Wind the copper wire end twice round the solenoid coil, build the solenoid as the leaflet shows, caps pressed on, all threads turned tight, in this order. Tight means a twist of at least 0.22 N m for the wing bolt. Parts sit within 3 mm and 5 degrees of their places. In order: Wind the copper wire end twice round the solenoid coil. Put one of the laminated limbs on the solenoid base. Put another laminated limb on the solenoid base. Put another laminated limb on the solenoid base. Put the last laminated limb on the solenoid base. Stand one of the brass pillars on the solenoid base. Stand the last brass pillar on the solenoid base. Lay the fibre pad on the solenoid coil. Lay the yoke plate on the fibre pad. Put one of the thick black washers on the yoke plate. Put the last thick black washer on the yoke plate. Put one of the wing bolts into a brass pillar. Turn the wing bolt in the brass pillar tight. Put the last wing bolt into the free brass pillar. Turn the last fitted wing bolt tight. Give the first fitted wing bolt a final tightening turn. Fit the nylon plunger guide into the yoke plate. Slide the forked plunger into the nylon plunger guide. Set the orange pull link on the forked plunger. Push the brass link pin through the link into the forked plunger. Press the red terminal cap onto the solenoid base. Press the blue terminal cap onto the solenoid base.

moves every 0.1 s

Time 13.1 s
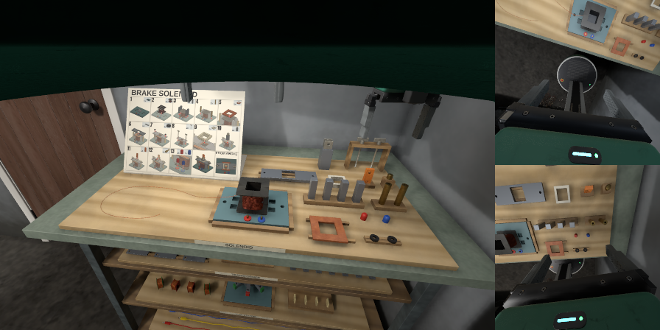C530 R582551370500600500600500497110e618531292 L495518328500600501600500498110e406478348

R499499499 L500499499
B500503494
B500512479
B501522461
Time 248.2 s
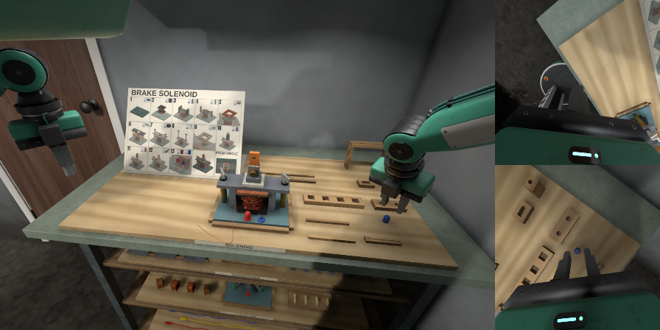C530 R593596361527594520561499421027e607485283 L399568359500600501575499566000e327526302

R499514499
R498506499
hold
hold
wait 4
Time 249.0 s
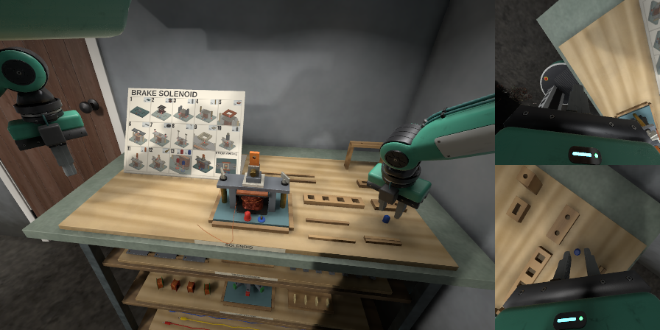C530 R593598362528594520561499421027e605489283 L399568359500600501575499566000e327526302

hold
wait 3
R499507500501500500500
R500514501
R500515500
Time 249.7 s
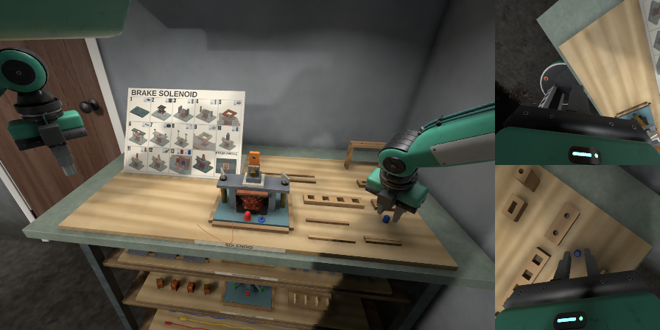C530 R593602362528594521561500421027e604492282 L399568359500600501575499566000e327526302

R499512499
R499507499
hold
hold
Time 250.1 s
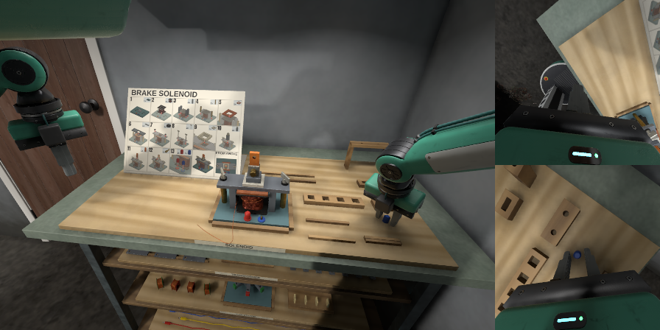C530 R593605362528594521561500421027e602495282 L399568359500600501575499566000e327526302

R499499499501500500473
hold
hold
hold
R499497499
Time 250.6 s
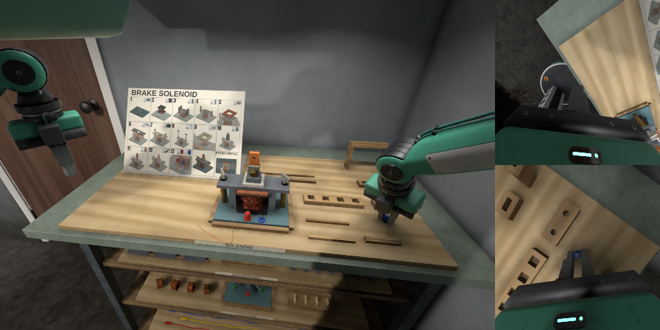C530 R593605362527594522561500421014e602495282 L399568359500600501575499566000e327526302

R495491499499499500500
R488484498499497500500
R472480498500493500500
R458479498499489500500
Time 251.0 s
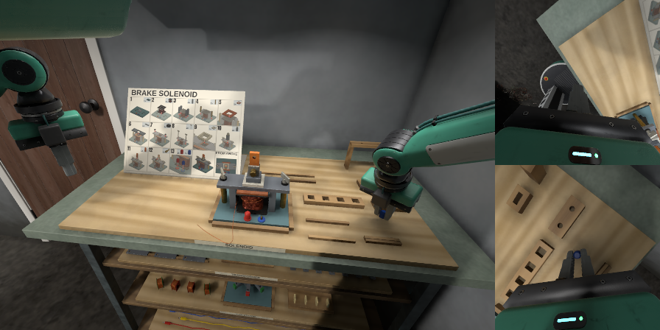C530 R587600362526594522565500424014e604492282 L399568360500600501575499566000e327526302

R451479498499487501500
R449479499500487501500e499501505
R449479498500487501500
R450479498499486501500
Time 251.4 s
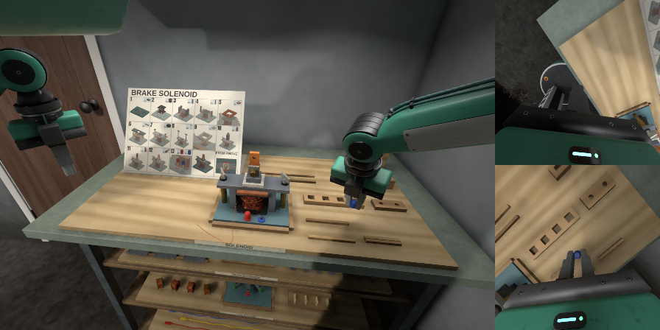C530 R565591361521594526579500439014e603492283 L399568360500600501575499566000e327526302

R450480498499486501500
R450480498500486500500
R449479498501486500500
R450479499501487500500
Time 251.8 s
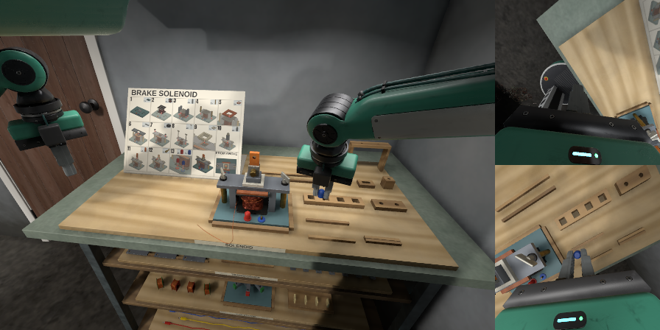C530 R543582360514594530590500457014e600499285 L399568359500600501575499566000e327526302

R450479499501487500500
R450480498501486500500
R449485498501486500500e481527515
R451495498501487500500e477529515
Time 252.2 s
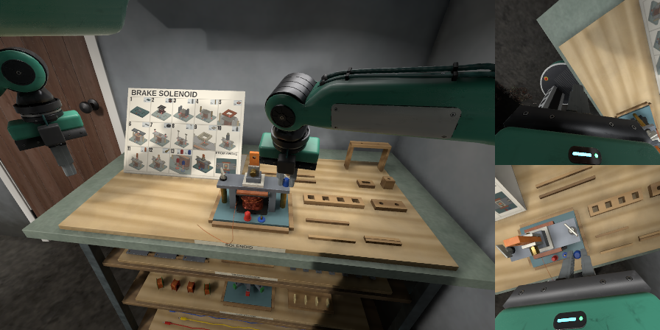C530 R520574360508594533597500477014e592510290 L399568359500600501575499566000e327526302

R464517498501491500500e477526507
R479537498501495500500
R491545499
R498542499500499500500
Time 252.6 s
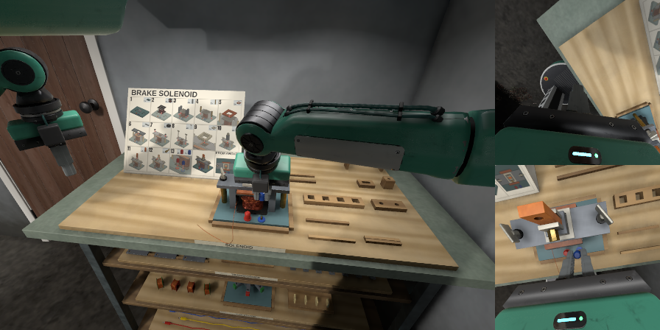C530 R510588360505594535599499486014e583520290 L399568360500600501575499566000e327526302

R501530498
R501518498
R500507499
hold
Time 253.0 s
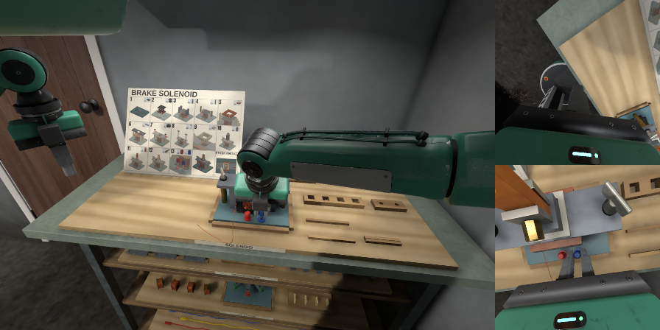C530 R510597359505594534599499487014e581523289 L399568359500600501575499566000e327526302

hold
R500499499
hold
hold
hold
R501500499
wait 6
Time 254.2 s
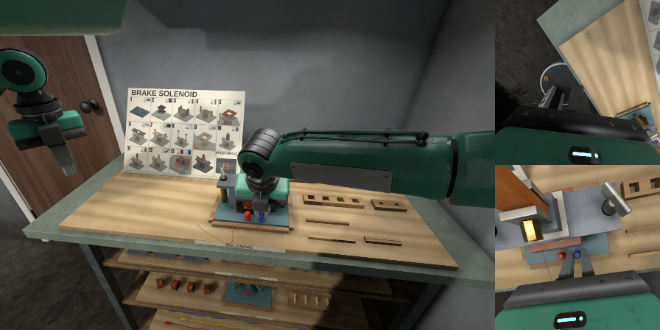C530 R510597359505594534599499487014e581522289 L399568359500600501575499566000e327526302

R499501499
R499504499
R500505499
R500504499
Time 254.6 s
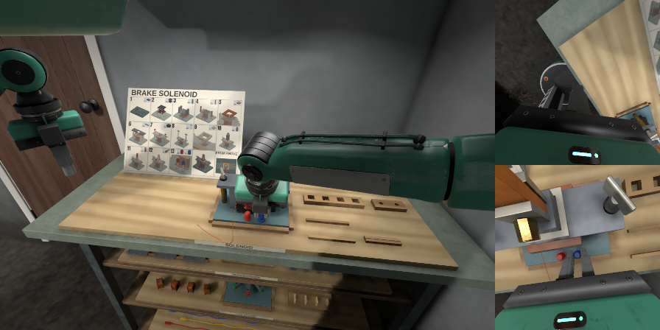C530 R510599359505594534599499487014e581523289 L399568359500600501575499566000e327526302

R500502499
hold
R500500499
hold
R500500499
R500503499
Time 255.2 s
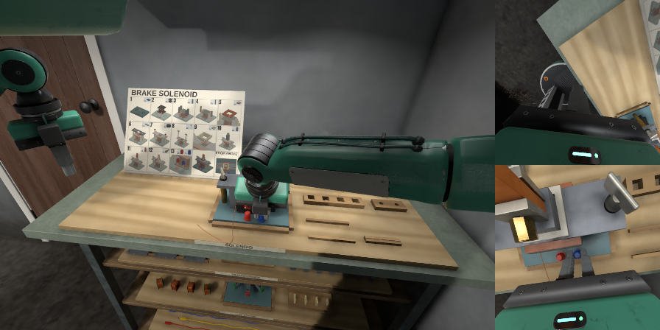C530 R510600359505594534599499487014e580523289 L399568359500600501575499566000e327526302

R500507499
R500510499
R500512499e498503503
R500513499
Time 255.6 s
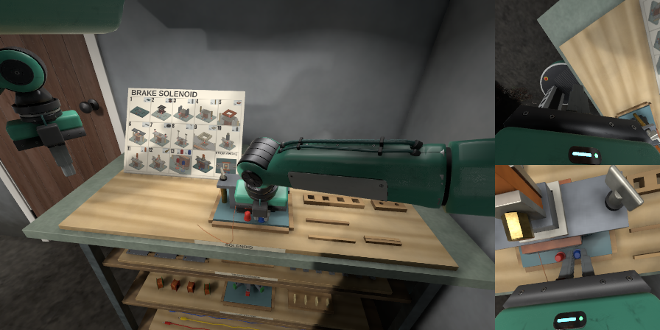C530 R510601359506593536599499486014e580524289 L399568359500600501575499566000e327526302

hold
hold
hold
R500506499
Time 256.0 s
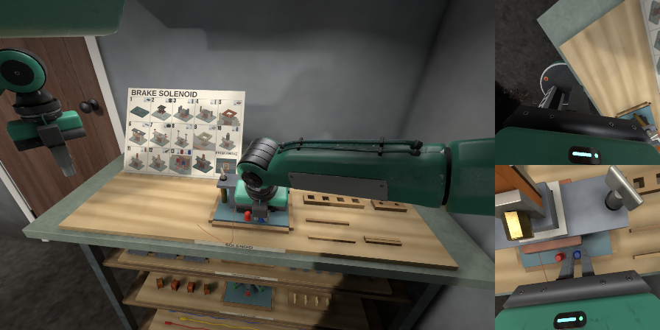C530 R510601359506593536599499486014e580524289 L399568359500600501575499566000e327526302

R500500499
R500498499
R500497499
hold
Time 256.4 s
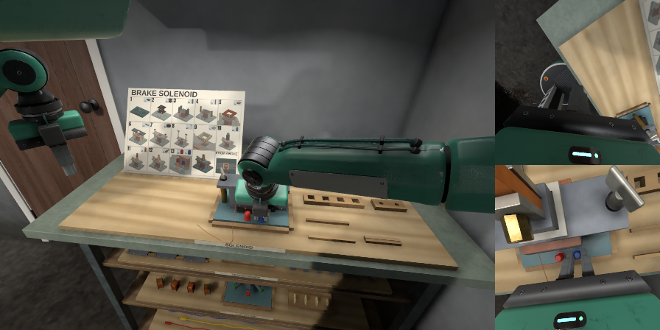C530 R510601359505594534599499487014e580524289 L399568360500600501575499566000e327526302

hold
hold
hold
R500499499 L500499499
hold
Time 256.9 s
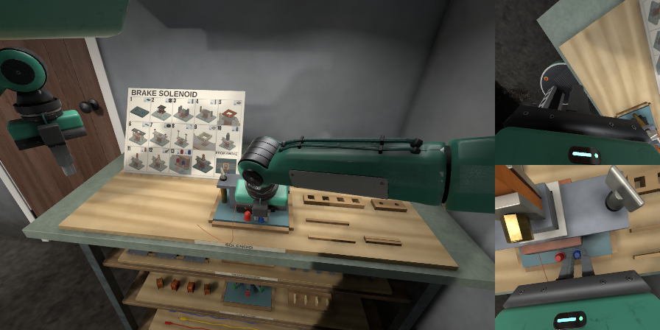C530 R510601359505594535599500487014e580524289 L399567359500600501575499566000e327526302

hold
hold
R500499499500500500500 L500498499
hold
hold
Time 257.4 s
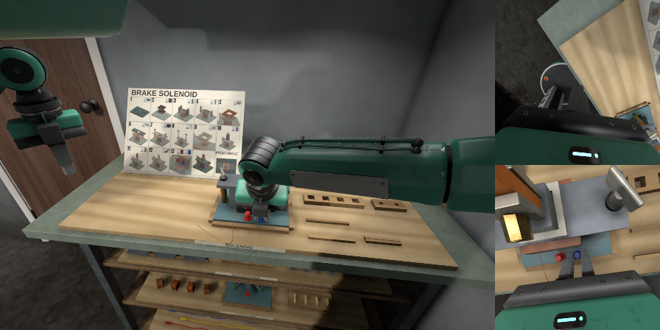C530 R510601359505594535599500487014e580523289 L399567359500600501575499566000e327526302

hold
R500499499500500500510
hold
hold
hold
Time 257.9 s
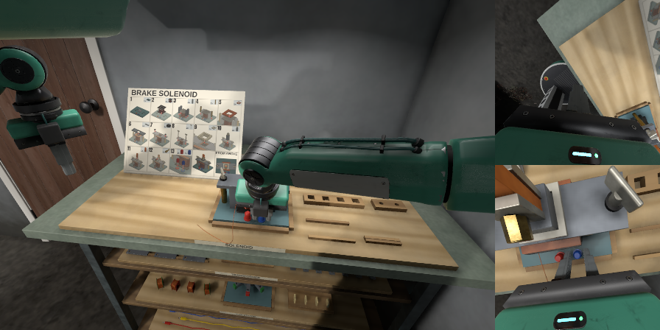C530 R510601359505594535599500487024e580523289 L399567359500600501575499566000e327526302

R500498499
R500490499
R500480499
R500469499
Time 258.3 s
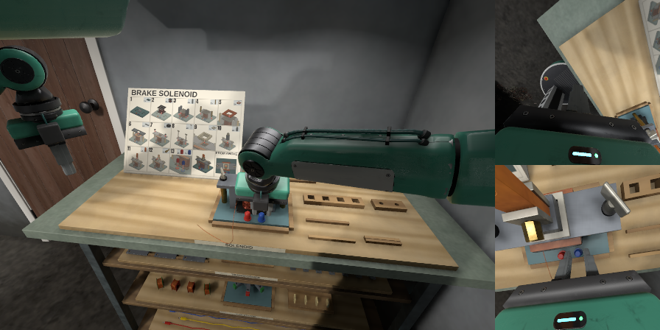C530 R510595359505594535599500487024e582522289 L399567359500600501575499566000e327526302

R500462496500500499526
R501463486500499499500
R503468474500497499540
R505476464500496499540e518480489
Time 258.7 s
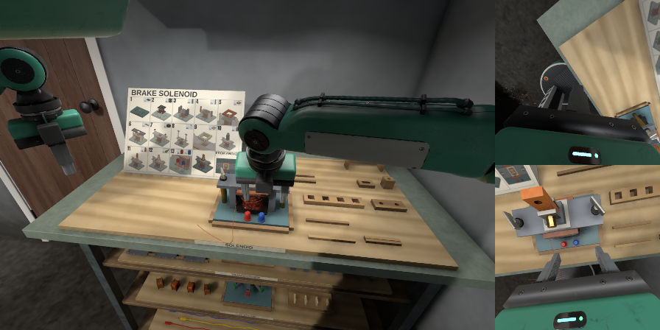C530 R511581354505594535599499489070e587517288 L399567360500600501575499566000e327526302

R505485460499496498540e516481487
R503496466499496498500e510487487
R502505476500497499500e506492489
R501509487
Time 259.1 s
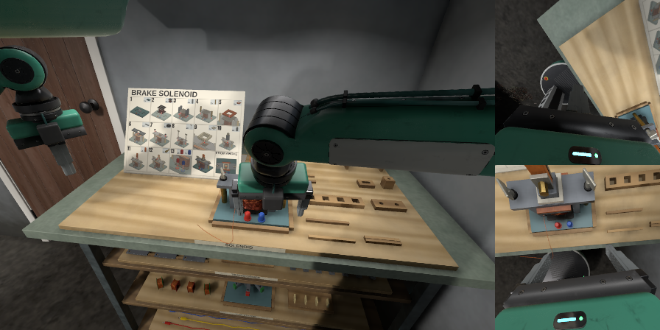C530 R512579339505594535600497495110e592510282 L399567359500600501575499566000e327526302

R500509496
R500505499
R500501499
hold
hold
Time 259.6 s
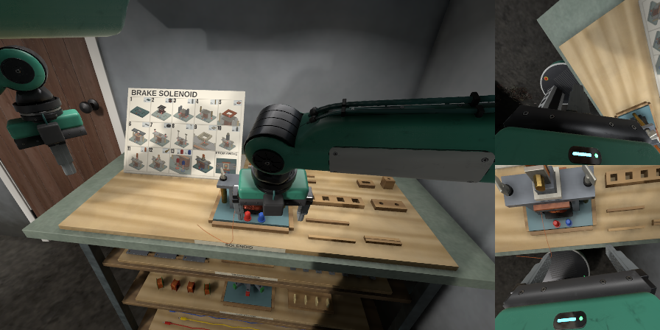C530 R513581339505594534600497495110e592511281 L399567359500600501575499566000e327526302

L499500499500500500540
L499500499500500500540
L500499499500500500540
L500499499500500500540
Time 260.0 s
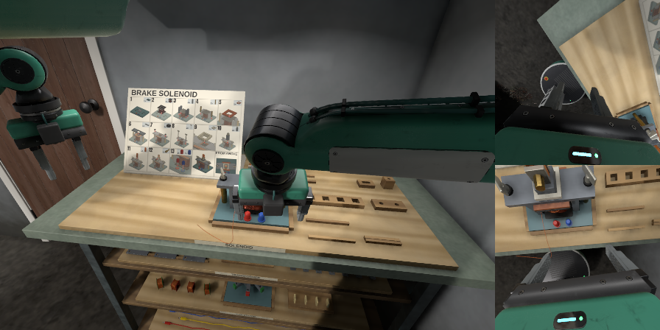C530 R512581339505594534600497495110e592511281 L399567359500600501575499566063e327526302

L500499499500500500540
L499499499500500500537
hold
L500500499
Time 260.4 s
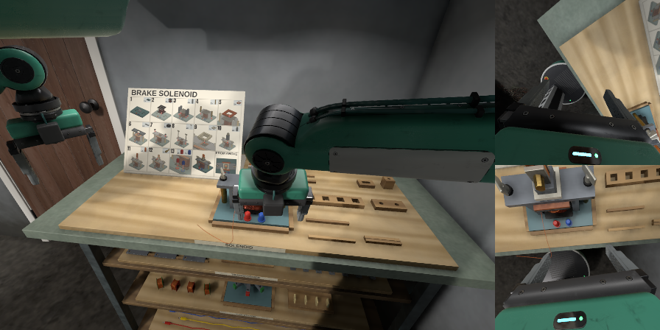C530 R512581339505594534600497495110e592511281 L399567360500600501575500566110e327526302

hold
hold
hold
hold
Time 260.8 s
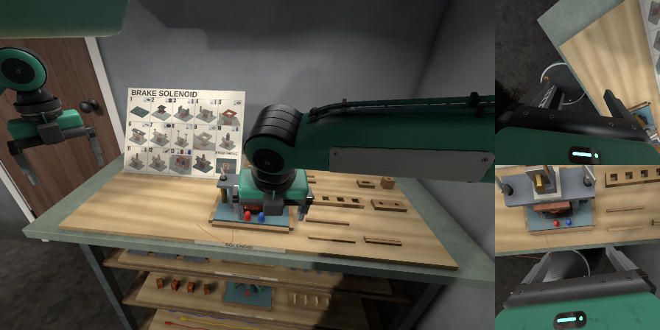C530 R513581339505594534600497495110e592511281 L399567359500600501575500566110e327526302

hold
hold
hold
hold
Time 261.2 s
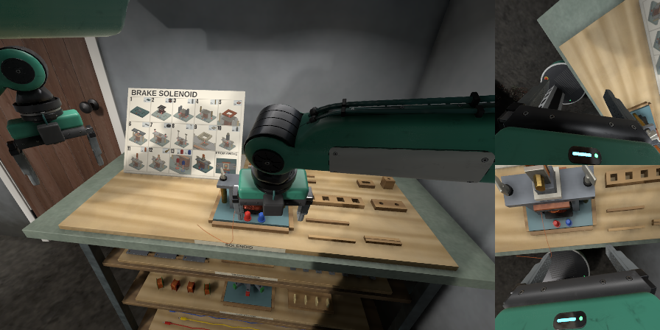C530 R512581339505594534600497495110e592511281 L399567359500600501575500566110e327526302

done
